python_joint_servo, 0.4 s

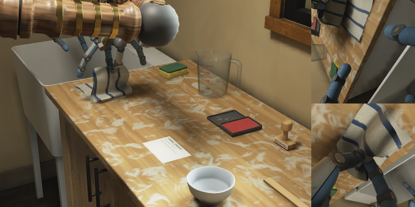R joints 15 80 -92 100 81 -75 -5, 602 169 1011, 1 25 -97, 0 97 25, 0, tips 0 -7 180, 116 0 177, 1 12 181, -116 0 177. L joints 14 98 130 76 -104 -109 -107, 600 479 1016, -4 -82 -57, -91 26 -32, 88, tips 0 60 178, 146 0 158, 0 -48 180, -146 0 157. Torso joints 394. Camera -22 -1371 1635, 41 81 -42, 89 -46 -1
right.servo_j([0.254, 1.404, -1.603, 1.738, 1.406, -1.310, -0.082])
right.gripper.move(0.000)
right.move_thumb(0.000, -0.007, 0.180)
right.move_index(0.116, 0.000, 0.177)
right.move_middle(0.001, 0.012, 0.181)
right.move_ring(-0.116, 0.000, 0.177)
left.servo_j([0.241, 1.716, 2.273, 1.330, -1.823, -1.906, -1.865])
left.gripper.move(0.088)
left.move_thumb(0.000, 0.060, 0.178)
left.move_index(0.146, 0.000, 0.158)
left.move_middle(0.000, -0.048, 0.180)
left.move_ring(-0.146, 0.000, 0.157)
torso.move(0.394)

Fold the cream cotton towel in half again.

right.servo_j([0.583, 1.235, -1.639, 1.903, 1.355, -1.111, -0.272])
right.move_thumb(0.000, 0.011, 0.169)
right.move_index(0.115, 0.000, 0.177)
right.move_middle(0.000, -0.016, 0.164)
right.move_ring(-0.115, 0.000, 0.177)
left.servo_j([0.243, 1.714, 2.273, 1.326, -1.823, -1.906, -1.864])
left.move_thumb(0.000, 0.059, 0.179)
left.move_middle(0.000, -0.048, 0.181)
